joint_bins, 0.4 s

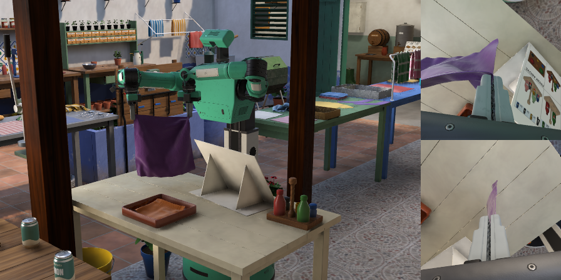R joints 98 19 -85 74 -85 100 93, 677 -70 362, -1 0 -100, -60 -80 1, 2. L joints 117 35 -101 121 111 -84 107, 448 104 360, 0 1 -100, -42 91 1, 2. Torso joints 700. Base. Camera 2434 1944 887, -74 -63 -24, -65 76 -1

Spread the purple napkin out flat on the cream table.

127 100 126 105 125 125 96 1 132 137 124 144 128 133 169 0 128 128 128 128
